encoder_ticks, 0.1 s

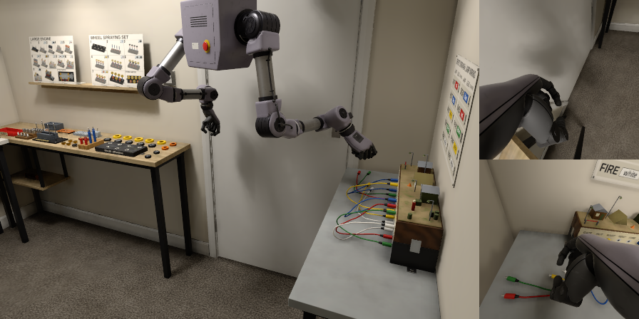R joints -8 12 96 -20 -65 99, 434 -420 126, 38 15 -91, 16 -98 -10, 10, tips 15 29 108, 22 64 109, 5 44 74, -11 40 66, -27 38 59. L joints -52 2 136 0 -76 0, 88 278 137, -48 3 -87, -87 2 48, 11, tips 15 -28 108, 22 -64 110, 5 -44 74, -11 -40 66, -27 -38 59. Torso joints 792. Base. Camera -793 -1212 646, 55 76 -35, 80 -60 -3
1952,2186,3142,1823,1308,3170,10,15,29,108,22,64,109,5,44,74,-11,40,66,-27,38,59,1453,2072,3598,2053,1185,2047,11,15,-28,108,22,-64,110,5,-44,74,-11,-40,66,-27,-38,59,792,0,0,2048

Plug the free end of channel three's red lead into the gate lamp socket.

2014,2126,3005,1753,1384,3193,10,16,29,108,22,64,109,5,44,74,-11,40,66,-27,38,59,1453,2073,3599,2053,1185,2048,11,15,-28,108,23,-64,110,5,-44,73,-12,-40,65,-27,-38,59,792,0,0,2048
